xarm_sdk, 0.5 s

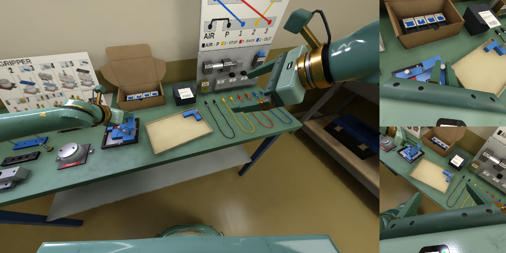R 435 -153 305, 54 51 -67, 82 -48 29, 110. L 565 263 101, 70 -25 -67, -35 -94 -1, 12. Base. Camera 152 -1 498, 64 -1 -76, -2 -100 0
right.set_servo_cartesian([435.3, -152.8, 304.5, 156.4, -42.6, 76.1])
right.set_gripper_position(850)
left.set_servo_cartesian([565.2, 262.7, 101.3, -179.5, -48.0, -20.6])
left.set_gripper_position(90)
base.move(0.0, 0.0, 0.0)

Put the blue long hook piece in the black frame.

right.set_servo_cartesian([435.4, -153.0, 304.4, 156.3, -42.6, 76.1])
left.set_servo_cartesian([567.5, 269.4, 80.7, -179.5, -47.6, -24.3])
left.set_gripper_position(0)
